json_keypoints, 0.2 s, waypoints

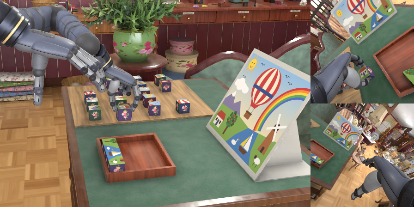R 443 -195 313, 20 6 -98, 93 32 21, 96, tips 15 -12 123, 21 106 124, 4 106 125, -13 107 122, -28 104 102. L 471 292 100, 0 0 -100, -95 -32 0, 36, tips 15 -20 124, 24 -71 125, 6 -70 125, -10 -43 56, -22 -41 51. Camera 670 -951 578, -8 93 -35, 100 9 2
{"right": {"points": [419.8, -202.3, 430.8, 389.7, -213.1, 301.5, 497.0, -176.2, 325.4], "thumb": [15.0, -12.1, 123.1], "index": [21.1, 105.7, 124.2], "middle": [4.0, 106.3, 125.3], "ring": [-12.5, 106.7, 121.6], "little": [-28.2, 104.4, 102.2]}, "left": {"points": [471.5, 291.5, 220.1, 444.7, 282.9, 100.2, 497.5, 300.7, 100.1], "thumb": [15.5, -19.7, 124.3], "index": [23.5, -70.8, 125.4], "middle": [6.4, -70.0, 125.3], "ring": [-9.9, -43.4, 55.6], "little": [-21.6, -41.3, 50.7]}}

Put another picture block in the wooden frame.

{"right": {"points": [421.0, -202.6, 430.9, 390.4, -213.2, 301.6, 498.0, -176.8, 325.2]}, "left": {"points": [443.9, 209.0, 215.1, 423.9, 202.8, 95.2, 462.9, 214.6, 95.0], "thumb": [15.9, -30.2, 122.6], "index": [22.9, -65.9, 124.4], "middle": [6.1, -65.8, 124.0], "ring": [-10.3, -42.8, 55.6], "little": [-21.2, -41.3, 50.7]}}
